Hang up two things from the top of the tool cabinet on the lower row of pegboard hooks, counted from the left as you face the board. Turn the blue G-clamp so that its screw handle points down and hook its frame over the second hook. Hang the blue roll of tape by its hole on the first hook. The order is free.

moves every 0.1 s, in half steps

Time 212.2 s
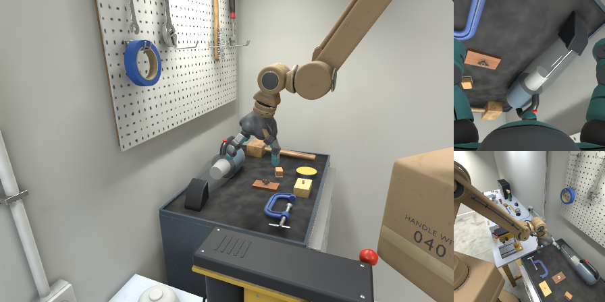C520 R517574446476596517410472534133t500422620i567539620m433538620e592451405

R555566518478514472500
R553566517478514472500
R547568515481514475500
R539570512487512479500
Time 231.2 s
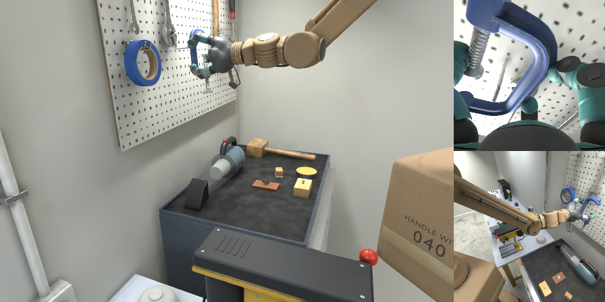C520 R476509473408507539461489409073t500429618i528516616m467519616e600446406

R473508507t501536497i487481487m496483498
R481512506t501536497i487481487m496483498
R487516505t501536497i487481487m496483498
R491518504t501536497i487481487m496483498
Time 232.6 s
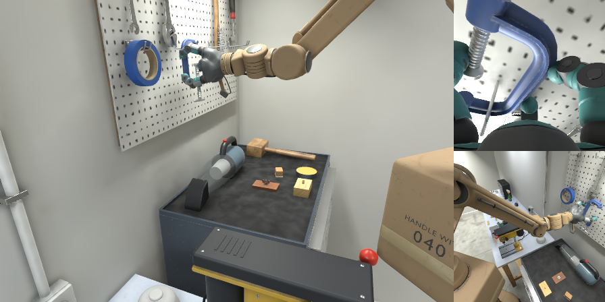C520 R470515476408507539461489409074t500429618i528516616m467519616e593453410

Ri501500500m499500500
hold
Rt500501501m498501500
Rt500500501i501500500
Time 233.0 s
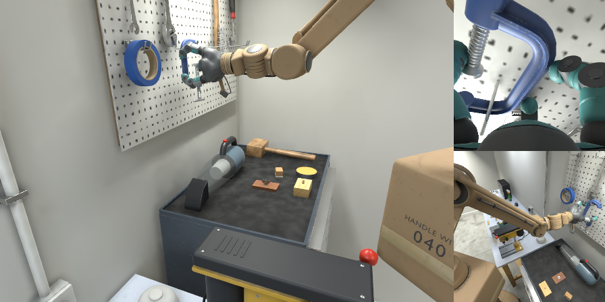C520 R470515476408507539461490409077t500426618i529517617m466520616e593452410

Rt500497500i505503500m495503500
Rt500494501i515509502m485509502
Rt500492500i520511502m477513502
R500500500t500495501i523513502m476514502
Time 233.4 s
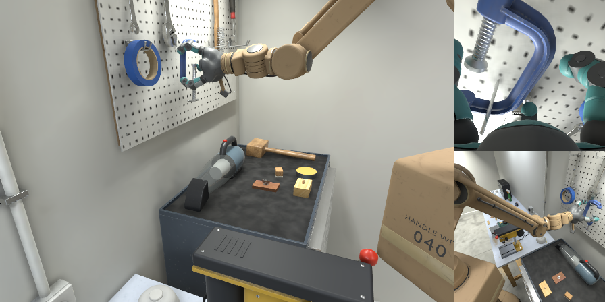C520 R470515475408507539461490409103t500419619i542524619m451528619e593452410

Rt500499501i524514501m480511501
Ri519511501m485509500
Ri514508501m490506500
Ri510506499
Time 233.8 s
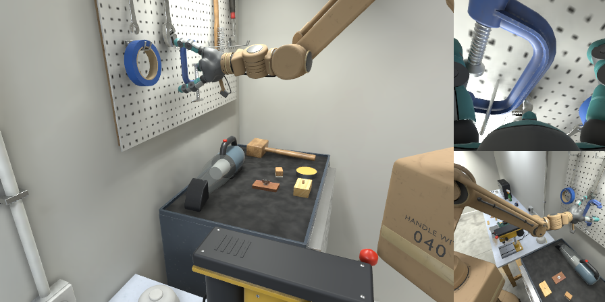C520 R470515476408507539461490409133t500419620i564537620m433539620e593453410

hold
hold
R504500498
R509498496
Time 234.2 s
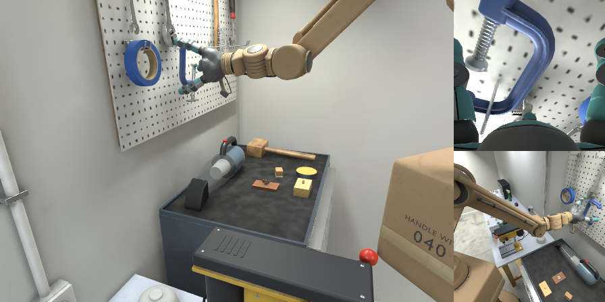C520 R471515475408507539461490409133t500419620i568539619m431540620e593452410

R519498492
R530498488
R542500481
R555500475
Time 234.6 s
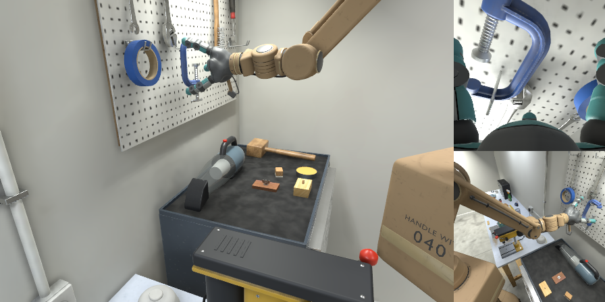C520 R478515472408507539460490409133t500419620i568539619m432540620e596450408

R566498471
R574498470
R576498469
R568500472
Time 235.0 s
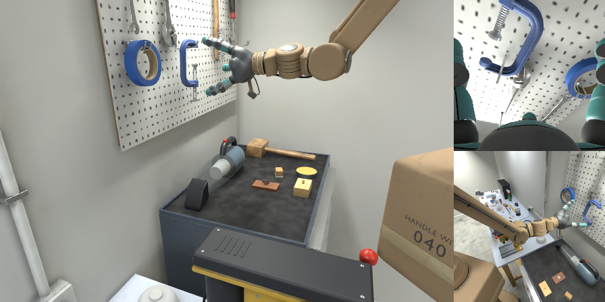C520 R493515466408507539460490409133t500420620i568540619m432540620e604443405

R554500478t500501500
R537500485
R520500492
hold
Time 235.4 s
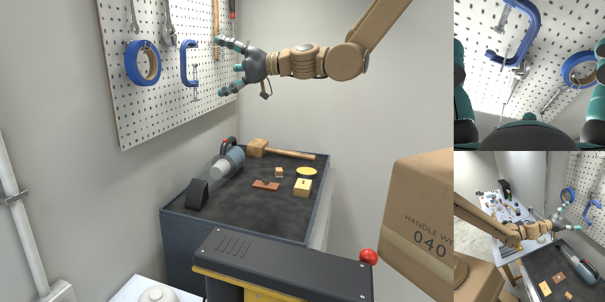C520 R500515463408507539460490409133t500421620i568540619m432540620e608441402

hold
hold
hold
hold
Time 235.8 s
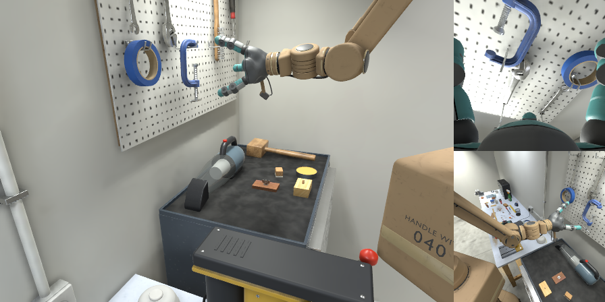C520 R500515463408507539460490409133t500421620i568540619m432540620e608440402

R499498498
hold
hold
hold
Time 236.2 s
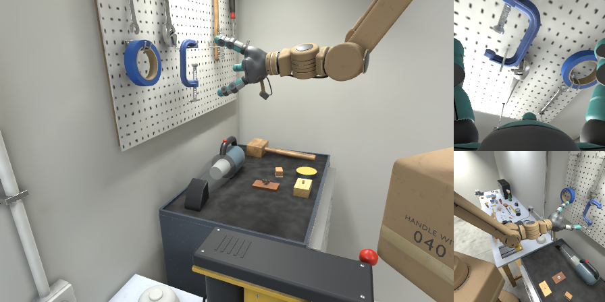C520 R500515463408507539461490409133t500421620i568540619m432540620e608440402

hold
hold
R500500500
hold
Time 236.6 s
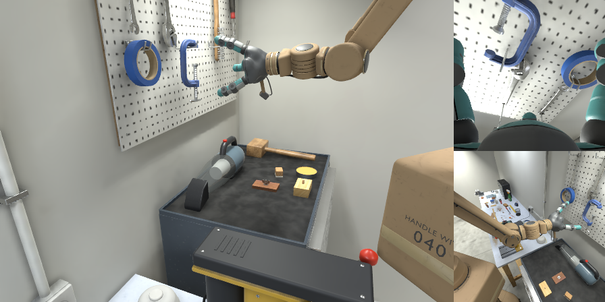C520 R500515463408507539461490409133t500421620i568540619m432540620e608440402

hold
hold
hold
hold
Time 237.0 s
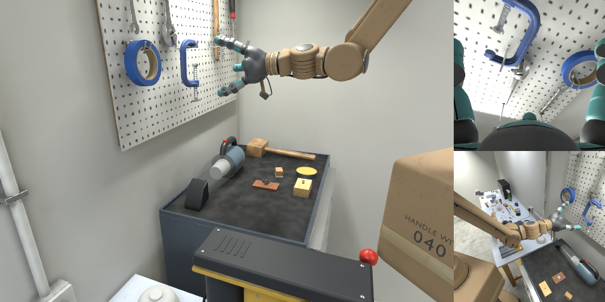C520 R500515463408507539461490409133t500421620i568540619m432540620e608440402

hold
hold
hold
hold
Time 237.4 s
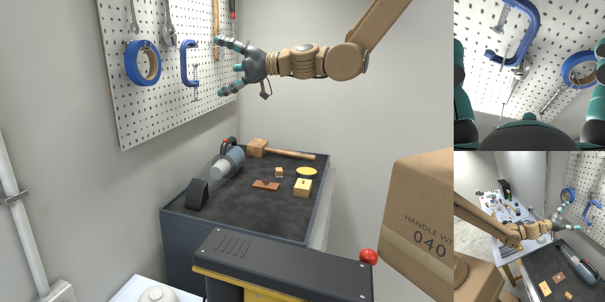C520 R500515463408507539461490409133t500421620i568540619m432540620e608440402

done
